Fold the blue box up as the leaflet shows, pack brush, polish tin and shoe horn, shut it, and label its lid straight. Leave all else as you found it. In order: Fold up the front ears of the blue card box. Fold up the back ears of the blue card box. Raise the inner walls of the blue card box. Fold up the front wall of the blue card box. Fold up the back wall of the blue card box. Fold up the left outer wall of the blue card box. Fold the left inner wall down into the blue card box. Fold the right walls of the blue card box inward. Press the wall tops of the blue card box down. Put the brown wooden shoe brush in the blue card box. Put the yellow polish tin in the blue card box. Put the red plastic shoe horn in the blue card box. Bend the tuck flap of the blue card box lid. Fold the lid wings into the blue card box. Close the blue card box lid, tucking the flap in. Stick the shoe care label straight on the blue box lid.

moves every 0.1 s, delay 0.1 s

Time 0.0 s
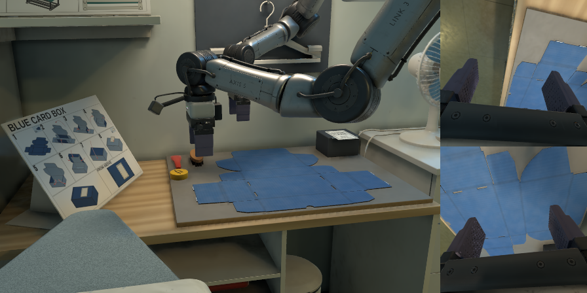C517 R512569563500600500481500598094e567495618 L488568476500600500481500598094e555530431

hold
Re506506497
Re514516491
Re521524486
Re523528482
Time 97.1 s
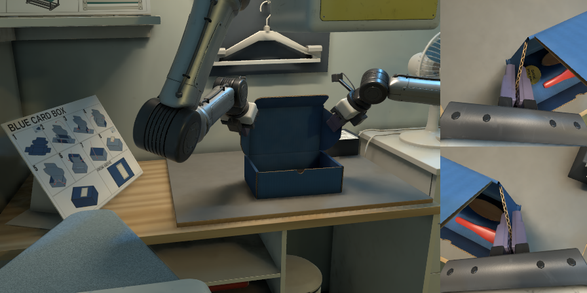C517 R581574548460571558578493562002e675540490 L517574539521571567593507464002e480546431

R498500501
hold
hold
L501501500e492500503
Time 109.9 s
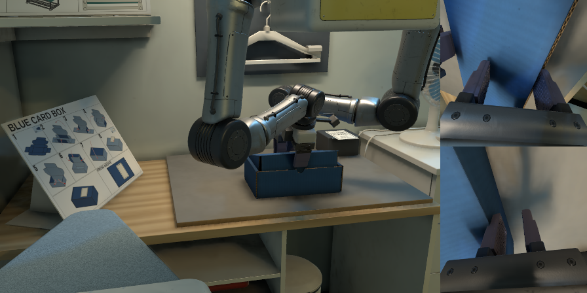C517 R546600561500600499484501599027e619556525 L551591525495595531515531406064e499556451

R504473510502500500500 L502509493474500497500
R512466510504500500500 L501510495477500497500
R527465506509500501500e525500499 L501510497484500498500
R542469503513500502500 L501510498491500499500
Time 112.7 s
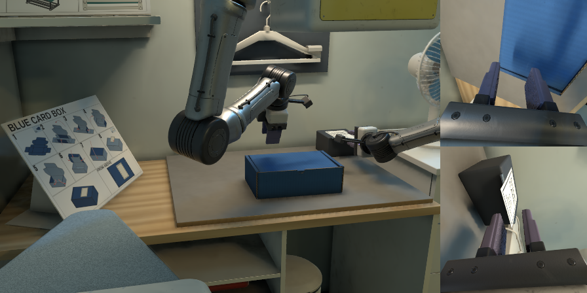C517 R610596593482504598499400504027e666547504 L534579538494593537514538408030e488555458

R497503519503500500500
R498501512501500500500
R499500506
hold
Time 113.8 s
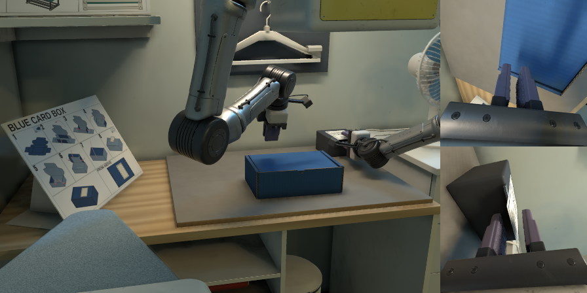C517 R608597600481500598500400500025e663548509 L534579538494593537514538408013e488555458

hold
hold
hold
hold
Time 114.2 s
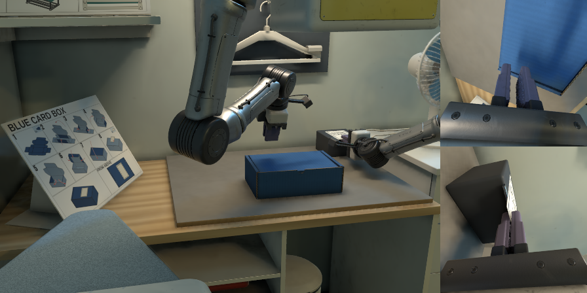C517 R608597600482500598500400500000e663548509 L534579538494593537514538408013e488555458

hold
R500500499
R500498499
R501494497
R501488492
R502482485
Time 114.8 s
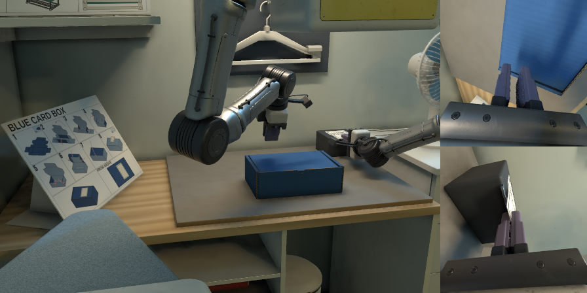C517 R608596600482500598500400500000e664548508 L534579538494593537514538408013e488555458

R501476480
R497475473 L501500501
R489480465 L502500503
R481486457500501500500 L504500507499500500500
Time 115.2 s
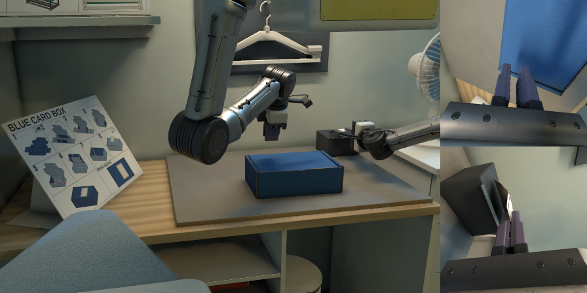C517 R608587592481500598500400500000e669545500 L534579538494593537514538408013e488555458

R473492452 L508500513
R469495450500501500500 L511500518499500500500
R469497450501501500500 L513500521498501500500
R470497450501501500500 L512500521
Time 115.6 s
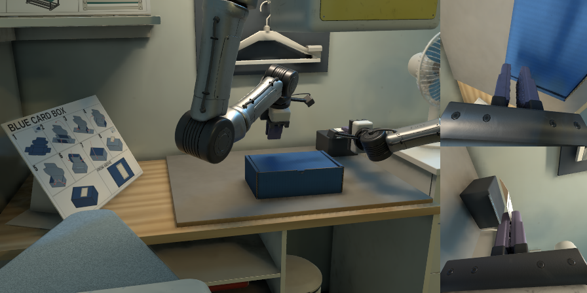C517 R597582570483501599500400501000e665545484 L538579544495593536514536408013e493557466

R469497450500501500500 L510499519499500500500
R468496449500501500500 L508500512499500500500
R468497449 L505500506
R466498454501501500500
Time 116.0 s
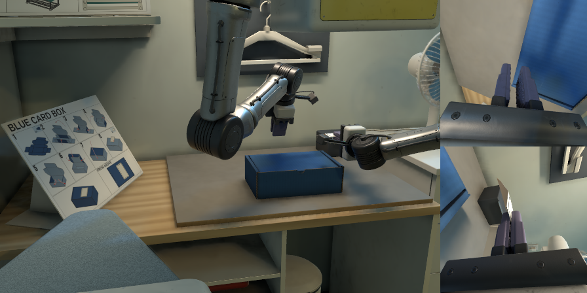C517 R585581549485501599500400500000e658544471 L542579551495594534514534407013e497557472

R461500461 L500500501
R454503468500501500500
R449506475
R450508481
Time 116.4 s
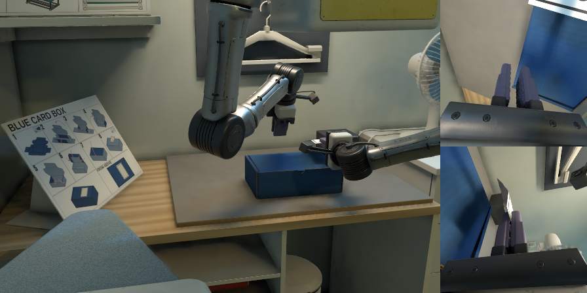C517 R568582532486500599500400500000e643547464 L542579551495594534514534407013e497557473

R457509486
R469510490
R483510494
R493507497
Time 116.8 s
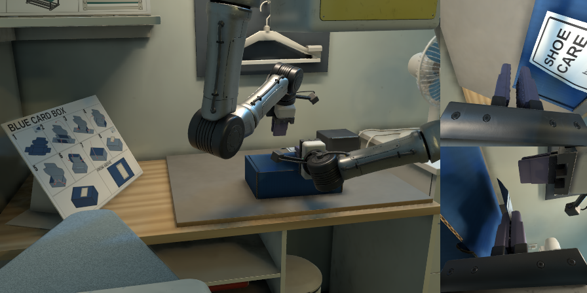C517 R553585527486500599500400500000e631549464 L542579551495594534514534407013e497557473

hold
R500501500
hold
hold
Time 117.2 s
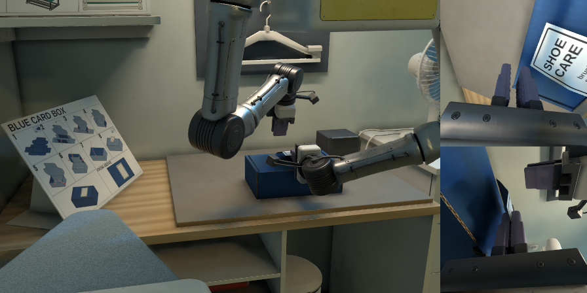C517 R551587526486500599500400500000e629549465 L542579551495594534514534407013e497557473

R500503501 L506507498499500500500
R500505501 L512516496498500500500
R501508501 L516526495498500499500
R501510500 L516530495498500499500
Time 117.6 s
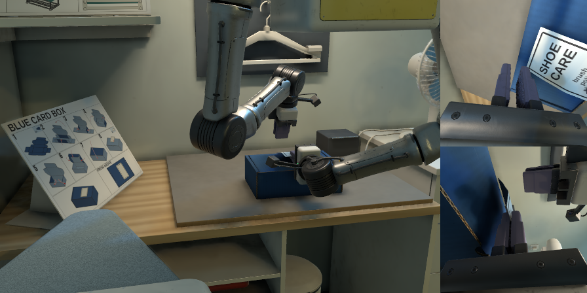C517 R551588526486500599500400500000e629550466 L545583550495594532514533407013e499558472

R500510500 L511528496
R499508500 L505521498
L500514500e503501496
L499508500
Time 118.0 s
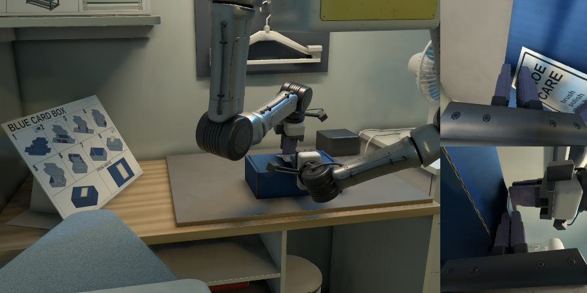C517 R552592526486500599499400500000e628551467 L549593549496595531514531406013e501558471

hold
L500503500
hold
hold
